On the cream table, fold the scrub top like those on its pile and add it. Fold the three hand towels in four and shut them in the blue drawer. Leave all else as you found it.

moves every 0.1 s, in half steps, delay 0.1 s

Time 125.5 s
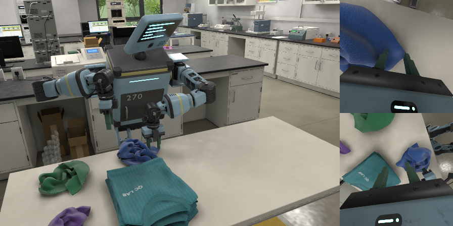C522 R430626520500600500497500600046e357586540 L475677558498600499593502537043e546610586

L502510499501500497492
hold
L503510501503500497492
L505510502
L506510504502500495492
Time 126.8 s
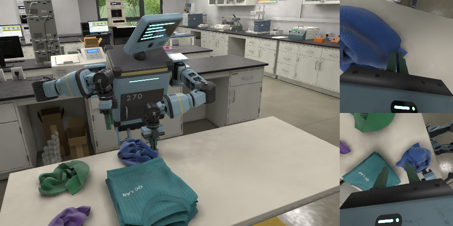C522 R430626520500600500497500600046e357586540 L475677558499600499593502537005e546610586

hold
hold
hold
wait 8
L505498502503500501500
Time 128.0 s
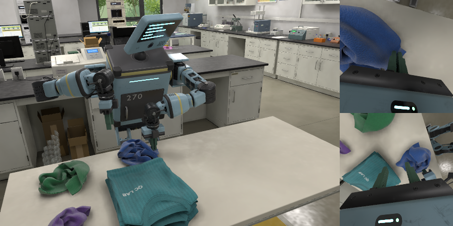C522 R430626520500600500497500600046e357586540 L475677558499600499593501537004e546610586

L508484503501500502500
L509476501499500503500
L509470501500500504500
L507468501498500505500
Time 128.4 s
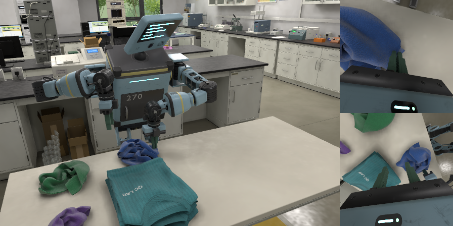C522 R430626519500600500497500600046e357586540 L476674558498600499593502536004e548608586

L509466501498500505500
L523458503498500505500e532474515
L537448506497498508500e547468526
L542444508498498510500
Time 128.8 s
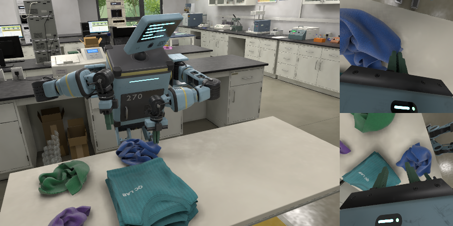C522 R430626519500600500497500600046e357587540 L479666558494600497593507536004e553604589

L542444508498500510500
L542446508498500510500
L542444508498500510500
L544442508498500510500
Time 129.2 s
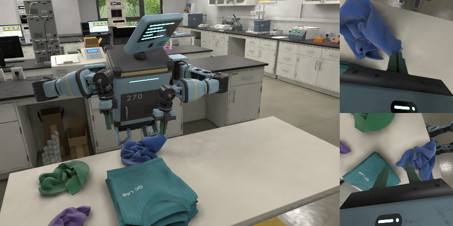C522 R430626519500600500497500600046e357586540 L488654560487599495592514536004e565599596

L542444508495500509500
L542444508495500509500
L542444508498500510500e539478547
L542444508498500510500e534478546
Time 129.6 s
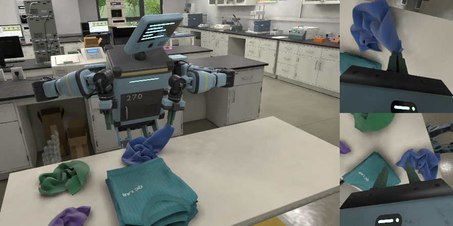C522 R430626519500600500497500600046e357587540 L498641562480598491591522536004e575595606

L542444507498500510500e532484545
L544444508498500510500e531482548
L544444508498500510500e528486547
L542442507495500509500
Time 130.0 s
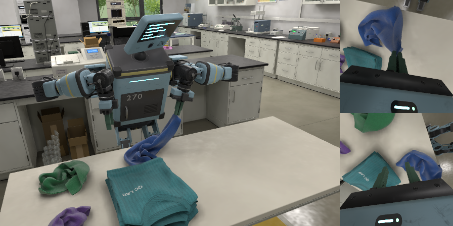C522 R430626519500600500497500600046e357587540 L507629564473596490589529535004e582591616

L542444508495500509500
L542444508498500510500
L544442506498500510500
L544442506496500510500
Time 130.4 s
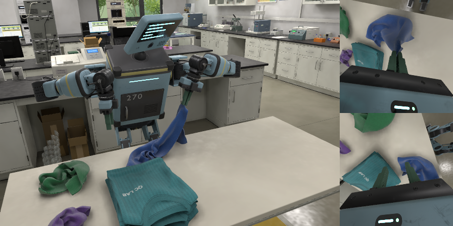C522 R430626519500600500497500600046e357586540 L516616566466593487587536534004e587588625

L540448507496500510500
L525468507
L507488501
L499498498
